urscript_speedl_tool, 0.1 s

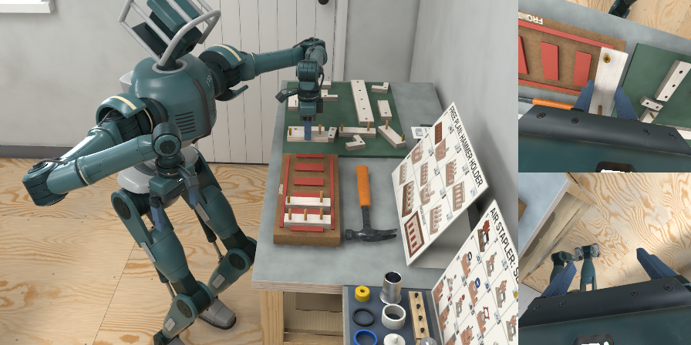R -224 857 1086, 0 100 0, -59 0 -81, 110. L 127 903 1533, 1 100 0, 9 0 100, 37. Base. Camera 1899, -2 56 83, 100 3 0

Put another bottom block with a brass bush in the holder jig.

speedl(in_tool([0.000, 0.000, 0.000, 0.00, 0.00, 0.00]), a=5) # right
rq_move(0) # right
speedl(in_tool([-0.018, -0.233, 0.002, 0.06, -0.03, 0.06]), a=5) # left
rq_move(191) # left
set_base([0.000, 0.000, 0.00])
